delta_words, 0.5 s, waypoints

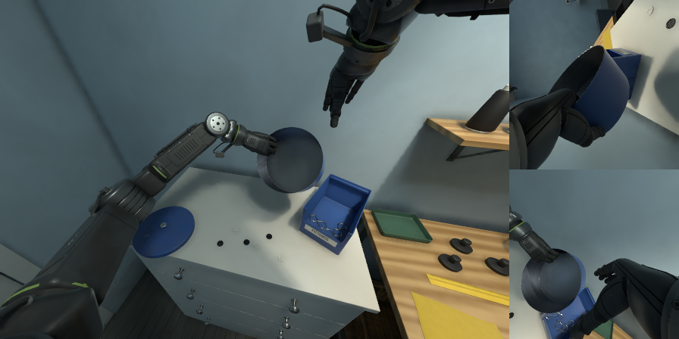R 157 113 347, 0 100 0, 23 0 97, 81, tips 13 -10 103, 18 89 104, 3 90 105, -11 90 102, -24 88 86. L 53 302 509, 52 58 62, -78 3 63, 0, tips 13 -29 104, 18 -39 104, 6 -40 102, -11 -45 102, -22 -50 92. Camera 542, 1 60 80, 100 -1 0

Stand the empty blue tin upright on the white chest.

R right 0 L left 72 down 62 near 10 tipnear 21 ccw 8 tipleft 5t506468483i498511495m499505498r502508496l500502500
